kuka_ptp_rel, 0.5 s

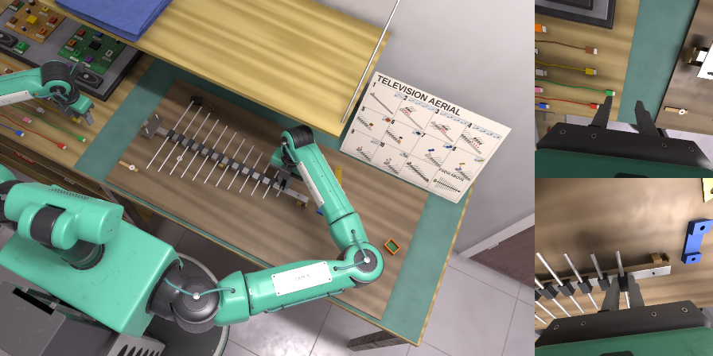R joints 82 51 -83 104 -84 100 54, 528 -266 77, -24 0 -97, 1 -100 0, 15. L joints 91 82 -86 130 -87 93 -132, 412 383 122, 1 0 -100, 1 -100 0, 40. Torso joints 566. Base. Camera 8 -413 1343, 37 15 -92, 45 -89 4

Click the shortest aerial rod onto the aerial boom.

R: PTP_REL {A1 -0.83, A2 2.81, A3 0.20, A4 6.03, A5 -5.09, A6 -4.13, A7 2.48}
R: GRIP(0.0)
L: PTP_REL {A1 0.02, A2 0.08, A3 0.02, A4 0.10, A5 0.01, A6 0.00, A7 0.02}
